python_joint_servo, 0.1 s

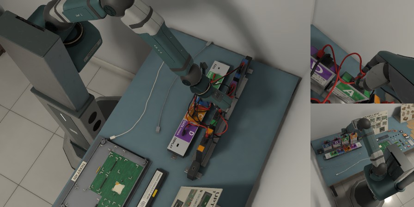R joints 85 49 95 -3 4, 132 -636 180, 5 -4 -100, 2 -100 4, 0, tips 15 37 124, 16 55 125, 6 45 63. Torso joints 768. Base. Camera -459 -804 1431, 35 29 -89, 52 -85 -7
arm.servo_j([1.486, 0.849, 1.666, -0.059, 0.075])
arm.gripper.move(0.000)
arm.move_thumb(0.015, 0.037, 0.124)
arm.move_index(0.016, 0.055, 0.125)
arm.move_middle(0.006, 0.045, 0.063)
torso.move(0.768)
base.move(0.000, 0.000, 0.000)

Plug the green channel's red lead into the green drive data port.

arm.servo_j([1.487, 0.853, 1.665, -0.062, 0.075])
arm.move_thumb(0.017, 0.049, 0.120)
arm.move_index(0.018, 0.042, 0.120)
